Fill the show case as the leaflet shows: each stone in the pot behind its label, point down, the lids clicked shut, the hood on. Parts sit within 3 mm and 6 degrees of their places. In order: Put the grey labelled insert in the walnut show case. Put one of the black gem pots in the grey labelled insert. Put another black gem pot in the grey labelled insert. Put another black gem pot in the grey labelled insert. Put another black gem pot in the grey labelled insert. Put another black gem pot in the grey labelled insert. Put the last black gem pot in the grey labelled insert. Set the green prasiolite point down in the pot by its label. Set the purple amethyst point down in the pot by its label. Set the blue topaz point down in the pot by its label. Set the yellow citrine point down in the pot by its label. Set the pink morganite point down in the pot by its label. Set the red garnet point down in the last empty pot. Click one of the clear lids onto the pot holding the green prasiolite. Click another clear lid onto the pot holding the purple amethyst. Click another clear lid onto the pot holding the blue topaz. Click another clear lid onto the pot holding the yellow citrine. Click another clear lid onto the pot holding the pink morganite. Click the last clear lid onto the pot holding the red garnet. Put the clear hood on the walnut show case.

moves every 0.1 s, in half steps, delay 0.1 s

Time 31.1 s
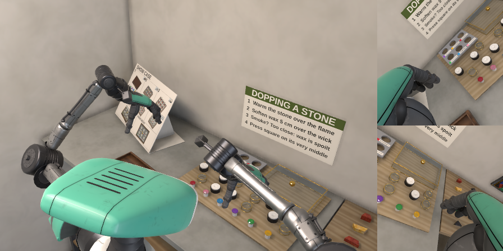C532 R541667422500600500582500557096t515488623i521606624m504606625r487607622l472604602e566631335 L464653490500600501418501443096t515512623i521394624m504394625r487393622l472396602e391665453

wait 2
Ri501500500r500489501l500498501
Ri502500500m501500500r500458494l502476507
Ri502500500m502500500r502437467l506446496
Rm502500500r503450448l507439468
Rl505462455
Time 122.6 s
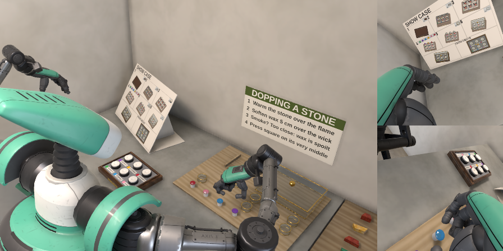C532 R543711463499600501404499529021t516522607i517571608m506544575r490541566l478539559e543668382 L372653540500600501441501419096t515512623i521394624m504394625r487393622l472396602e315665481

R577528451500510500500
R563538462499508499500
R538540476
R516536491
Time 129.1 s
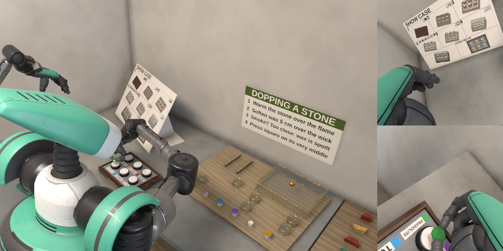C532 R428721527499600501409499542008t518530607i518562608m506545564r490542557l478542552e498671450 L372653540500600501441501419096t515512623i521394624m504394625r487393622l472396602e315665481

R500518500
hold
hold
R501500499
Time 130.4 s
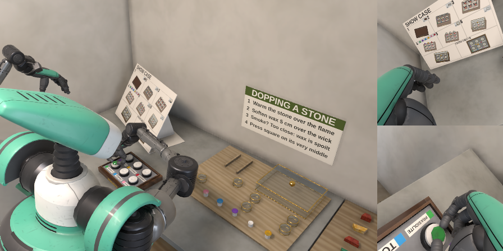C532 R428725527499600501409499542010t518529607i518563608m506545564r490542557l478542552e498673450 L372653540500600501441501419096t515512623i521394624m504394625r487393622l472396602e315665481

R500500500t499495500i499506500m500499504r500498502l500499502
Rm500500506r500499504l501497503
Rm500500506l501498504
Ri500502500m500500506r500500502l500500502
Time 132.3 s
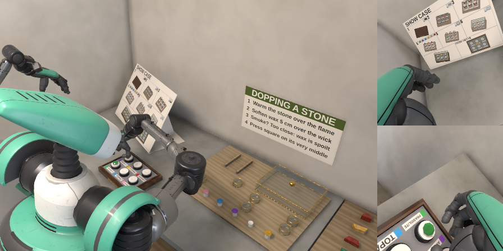C532 R435713523499600502409499542021t517522606i517572608m506544574r490541565l478539559e506667446 L372653540500600501441501419096t515512623i521394624m504394625r487393622l472396602e315665481

R594492452e573502444
R596496451497498500500e568504438
R594498449e561506436
R594500449499498501500e555506436
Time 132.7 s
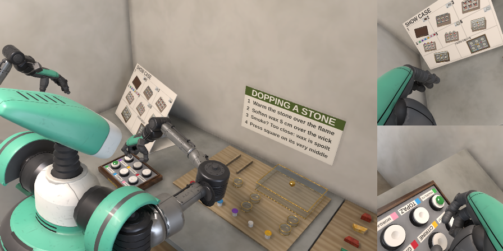C532 R455710513499600502409499541021t517522606i517572608m506544574r490541565l478539559e522667434 L373653540500600501441501419096t515512623i521394624m504394625r487393622l472396602e315665481

R594502449e551506432
R596500451e544504433
R596500451499498499500e538504432
R596500451e533504432
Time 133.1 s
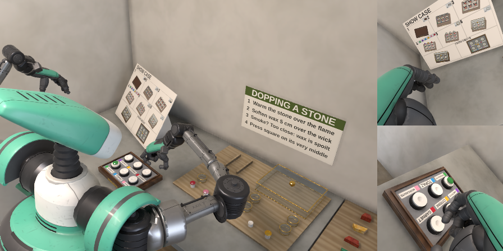C532 R475710502499600502409498541021t517522606i517572608m506544574r490541565l478539559e533668419 L372653540500600501441501419096t515512623i521394624m504394625r487393622l472396602e315665481

R596502451497498500500e528502433
R596500451499498501500e523502436
R596502451e518500437
R594500449499498499500
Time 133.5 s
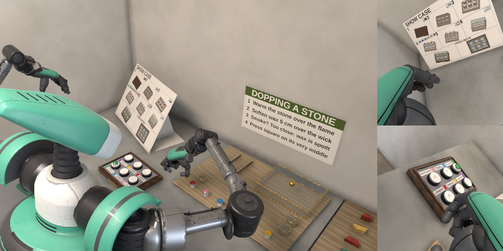C532 R495710491499600501408498540021t517522606i517572608m506544574r490541565l478539559e540669404 L372653540500600501441501419096t515512623i521394624m504394625r487393622l472396602e315665481

R594500449
R594500452
R594500452499498501500
R593504450e505494458
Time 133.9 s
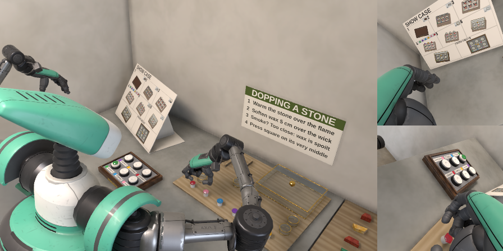C532 R515710481499600502408499539021t517522606i517572608m506544574r490541565l478539559e542669392 L372653540500600501441501419096t515512623i521394624m504394625r487393622l472396602e315665481

R594508452e503492465
R594512452499498499500e501494469
R584522456
R568536462
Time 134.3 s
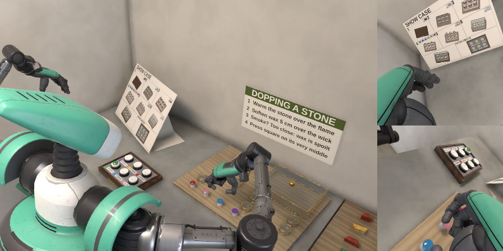C532 R536712470499600501407498537021t517522606i517572608m506544574r490541565l478539559e543668384 L372653540500600501441501419096t515512623i521394624m504394625r487393622l472396602e315665481

R546542477
R523540487
R506528497
R500512500
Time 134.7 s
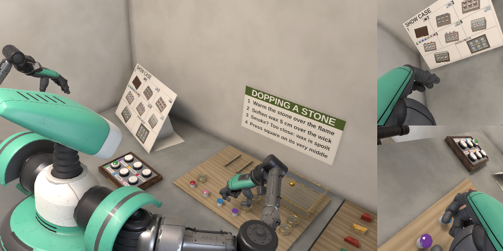C532 R546720464499600501407498537021t517522606i517572608m506544574r490541565l478539559e543670381 L373653540500600501441501419096t515512623i521394624m504394625r487393622l472396602e315665481

hold
hold
R500514500
R501530501t500503500i500497500
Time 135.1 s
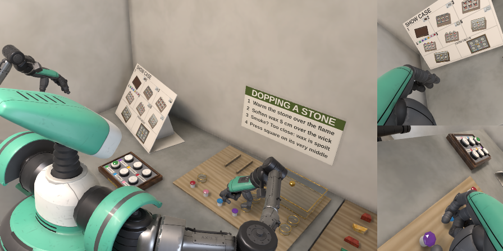C532 R546721464499600501407499537021t517522606i517572608m506544574r490541565l478539559e543670381 L372653540500600501441501419096t515512623i521394624m504394625r487393622l472396602e315665481

R501536501t501505500i501495500
R500532500
R500518500i500495500
Rt500502500i500495500
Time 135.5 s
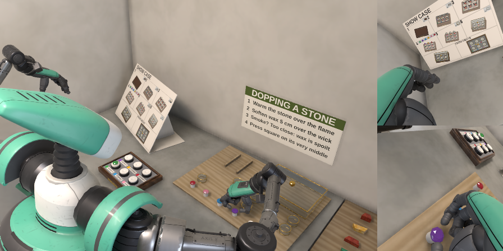C532 R546728464499600500407499537015t517526606i518567608m506544574r490541565l478539559e542673382 L373653540500600501441501419096t515512623i521394624m504394625r487393622l472396602e315665481

Ri500495500
Rt500502500i501495500
Rt500503500i500499500
Rt500504500
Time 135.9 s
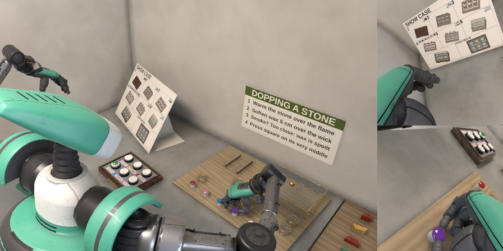C532 R546729464499600501407499537010t517528606i518563608m506544574r490541565l478539559e542673382 L372653540500600501441501419096t515512623i521394624m504394625r487393622l472396602e315665481

Rt500500499i500498499
Rt500501499i501495498m500500499r500500499l501500499
Rt500502498i501494497m500500497r500500497l501500497
Ri501495498
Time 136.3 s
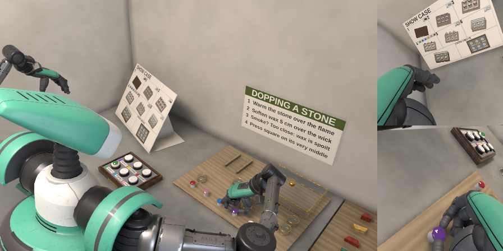C532 R546729464499600501407499537009t517529606i518562608m506544574r490541565l478539559e542673382 L372653540500600501441501419096t515512623i521394624m504394625r487393622l472396602e315665481

Rm500500497r500500497l501500497
Rm500500497r500500497l501500498
R500496500m500500497l500500498
R500480500t500502499m500500497r500500497l500500498
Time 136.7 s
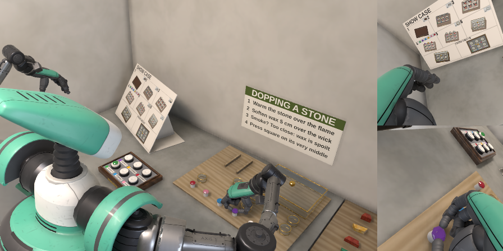C532 R546729464499600501407499537008t518530606i518562608m506544570r490541561l479539556e542673382 L372653540500600501441501419096t515512623i521394624m504394625r487393622l472396602e315665481

R497460500
R490442504m500500497r500501498l500501498
R480434513e504476504
R456442529e502480514
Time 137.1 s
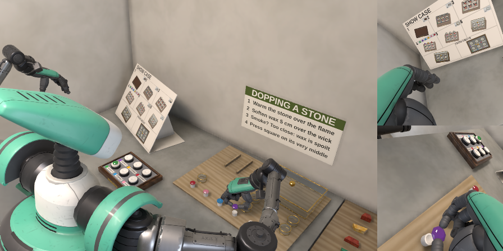C532 R546721465499600501407499537008t518530607i518562608m506544566r490541559l479540553e543671382 L373653540500600501441501419096t515512623i521394624m504394625r487393622l472396602e315665481

R433456545m500501499r500501499l500501499e500488527
R417470557e498496537
R411484560e498500542
R408494560e495504548
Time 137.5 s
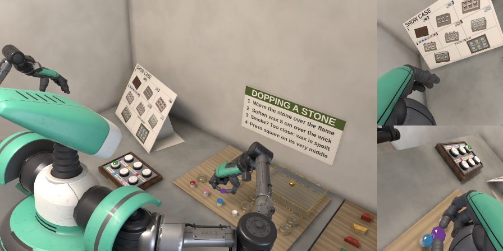C532 R533711474499600501407499537008t518530607i518562608m506545564r490542557l478541552e543668387 L372653540500600501441501419096t515512623i521394624m504394625r487393622l472396602e315665481

R409496561501502501500e492504551
R408496562e489502556
R407500561e486502562
R407500561501502499500
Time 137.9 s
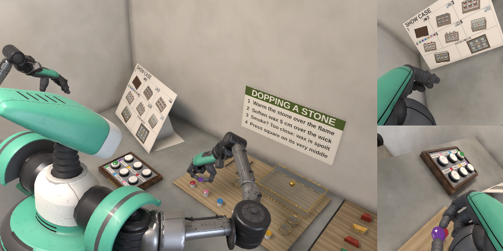C532 R513710487499600501407499538009t518530607i518562608m506545564r490542557l478541552e541668399 L373653540500600501441501419096t515512623i521394624m504394625r487393622l472396602e315665481

R409500561
R409498561501502501500
R409498561e467498571
R409498561e461492570
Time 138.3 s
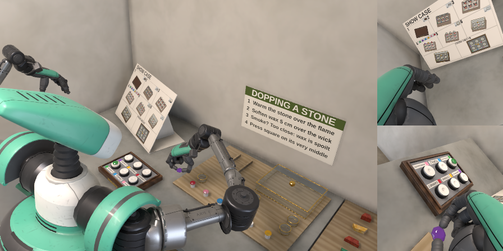C532 R493711500499600500408499539009t518530607i518562608m506545564r490542557l478541552e536669414 L372653540500600501441501419096t515512623i521394624m504394625r487393622l472396602e315665481

R409498561e456494570
R408500560503502500500e450496570
R409502561e443496568
R409498561
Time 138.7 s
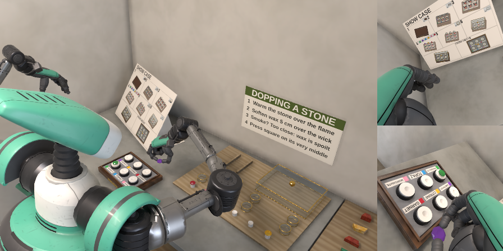C532 R474711514499600501408499539009t518530607i518562608m506545564r490542557l478541552e526668429 L372653540500600501441501419096t515512623i521394624m504394625r487393622l472396602e315665481

R409500561501502499500
R409506561
R412512561
R421522553501502501500e417502546
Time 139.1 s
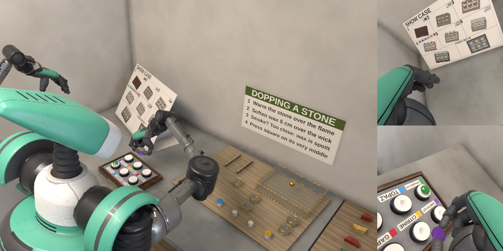C532 R454711527499600501408499540009t518530607i518562608m506545564r490542557l478541552e510667444 L372653540500600501441501419096t515512623i521394624m504394625r487393622l472396602e315665481

R436530542t499502498i501494498e426504535
R463534528
R485534513
R498522504
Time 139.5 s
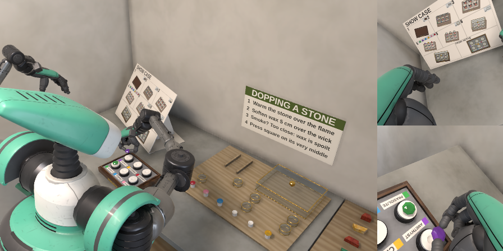C532 R440717536498600500409499541009t518530607i518562609m506545564r490542557l478541552e494669452 L372653540500600501441501419096t515512623i521394624m504394625r487393622l472396602e315665481

hold
hold
hold
R501510504
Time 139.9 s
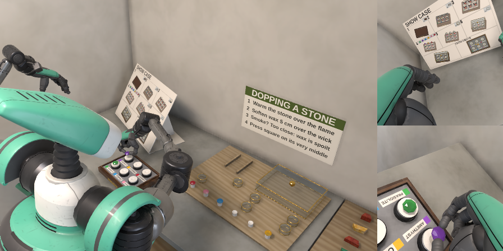C532 R440720537499600501409498541008t518530606i518562609m506545564r490542557l478541552e493670452 L373653540500600501441501419096t515512623i521394624m504394625r487393622l472396602e315665481

R504520507
R503524506
R503520503
R501512501501500499500
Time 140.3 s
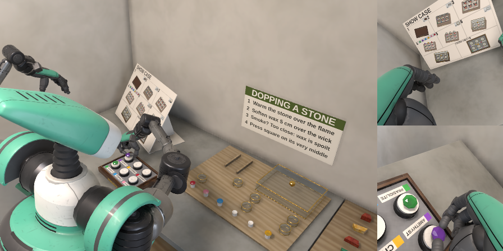C532 R440723538498600501409498541008t518530606i518562609m506545564r490542557l478541552e492672452 L372653540500600501441501419096t515512623i521394624m504394625r487393622l472396602e315665481

hold
hold
Rt499502499i501495498
Rt499501499i500498499
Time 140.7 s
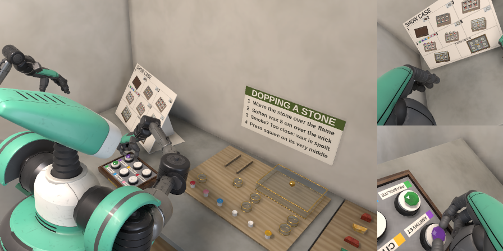C532 R441725538499600501409498541008t518530606i518562609m506545564r490542557l478541552e491672452 L372653540500600501441501419096t515512623i521394624m504394625r487393622l472396602e315665481

Rt500499500i500501500
hold
Rt500498500i500502500
Rt500497500i500503500
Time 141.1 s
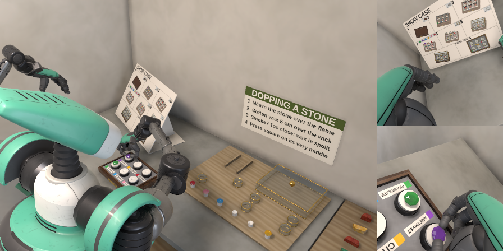C532 R441725538499600501409499541009t518530606i518563609m506545564r490542557l478541552e491672452 L372653540500600501441501419096t515512623i521394624m504394625r487393622l472396602e315665481

Rt499495501i499505500
Rt499494501i499507499m500499505r500500502l501498502
Rt499497500i499505499m500500506r500497504l501497503
Rm500500506r500498506l500499505
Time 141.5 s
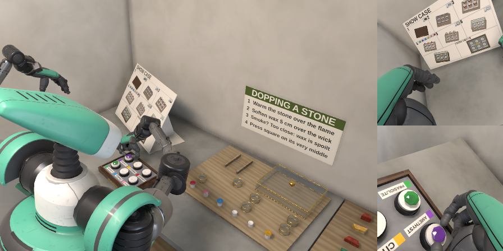C532 R441725538499600501409499541017t517524607i517568609m506545565r490542558l478541552e491672452 L372653540500600501441501419096t515512623i521394624m504394625r487393622l472396602e315665481

Rm500499505l500500504
Rm500499504r500501503
Rr500500502l501500502
Rr500500502
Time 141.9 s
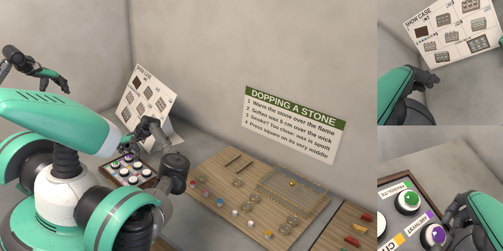C532 R441725538499600501409499541019t517523607i517571608m506543573r490540564l478539557e491672452 L372653540500600501441501419096t515512623i521394624m504394625r487393622l472396602e315665481

Rl500500502
hold
Rr500500501
Rt500499500
R500484500
R501466499
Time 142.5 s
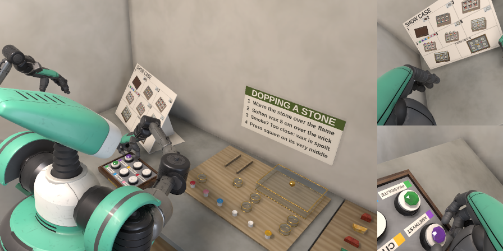C532 R441725538499600501409499541019t517523607i517571608m506543574r490540566l478539560e491672452 L372653540500600501441501419096t515512623i521394624m504394625r487393622l472396602e315665481

R506454495
R516452488
R539456475500498500500e550478487
R561466460499496501500e574478471
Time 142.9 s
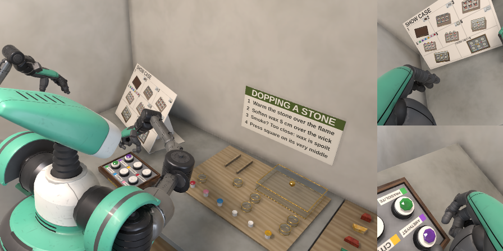C532 R443715536499600502409498541020t517523607i517571608m506543574r490540566l478539560e495669451 L372653540500600501441501419096t515512623i521394624m504394625r487393622l472396602e315665481

R579478450499494501500e582486460
R589488443499492501500e580498454
R591494439499490501500e576504447
R591498439499490501500
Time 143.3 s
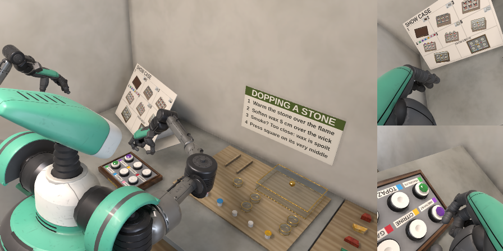C532 R460711526499600502407498536020t517523607i517571608m506543574r490540566l478539560e512666443 L373653540500600501441501419096t515512623i521394624m504394625r487393622l472396602e315665481

R592500440497490500500
R590500442497490500500
R589500440497490500500e549502441
R592500440497490500500e545498440
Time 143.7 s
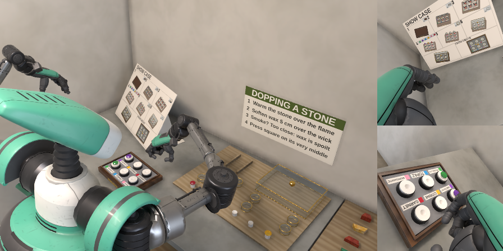C532 R479710513499600502405498530020t517523607i517571608m506543574r490540566l478539560e525668430 L372653540500600501441501419096t515512623i521394624m504394625r487393622l472396602e315665481

R592500440499490501500e540500439
R592502440499490501500
R592502440499490499500
R589502440499490499500
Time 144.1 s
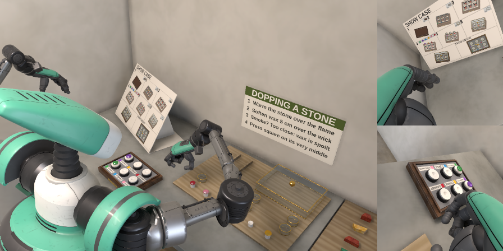C532 R498710500498600502403498523020t517523607i517571608m506543574r490540566l478539560e534668417 L372653540500600501441501419096t515512623i521394624m504394625r487393622l472396602e315665481

R589502440497492500500e522498447
R592502440499492501500e519496450
R592508440499490501500e515498454
R589516443497490500500e510502461
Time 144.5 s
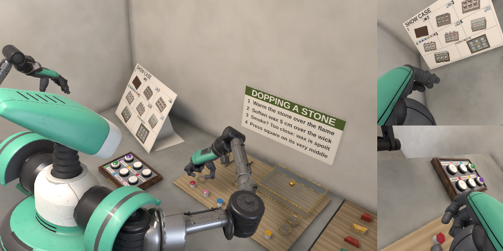C532 R518711487498600501401498517020t517523607i517571608m506543574r490540566l478539560e539668406 L372653540500600501441501419096t515512623i521394624m504394625r487393622l472396602e315665481

R577528451499492499500e507506469
R561538460e505508473
R539542475499498499500
R516538488
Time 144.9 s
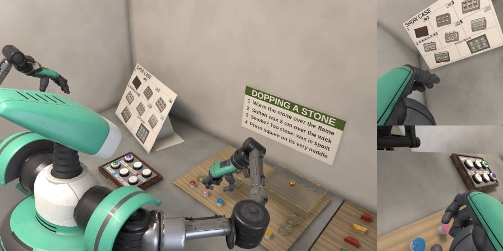C532 R533717477498600501401498512020t517523607i517571608m506543574r490540566l478539560e541669398 L373653540500600501441501419096t515512623i521394624m504394625r487393622l472396602e315665481

R504524496
R500510500
R500500500500500500500
hold
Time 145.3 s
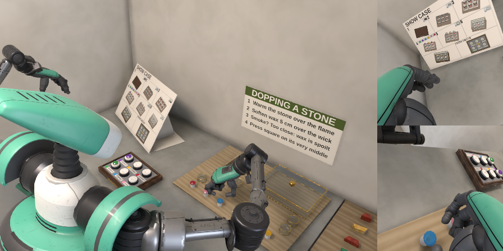C532 R534722477499600500401499512020t517523607i517571608m506543574r490540566l478539560e541671397 L372653540500600501441501419096t515512623i521394624m504394625r487393622l472396602e315665481

R500500500
R499512501
R499526501t500502500i500498500
R500532500500498500500t501505500i501495500
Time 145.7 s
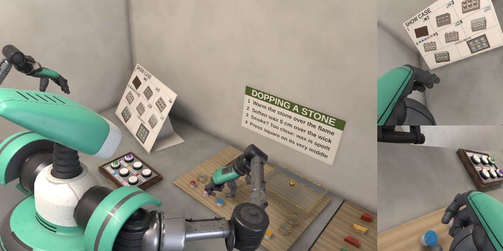C532 R534723477499600500401499512020t517523607i517571608m506543574r490540566l478539560e541672398 L372653540500600501441501419096t515512623i521394624m504394625r487393622l472396602e315665481

R500532500i501495500
R500520500i501495500
R500508500t500502500i500495500
Ri500495500
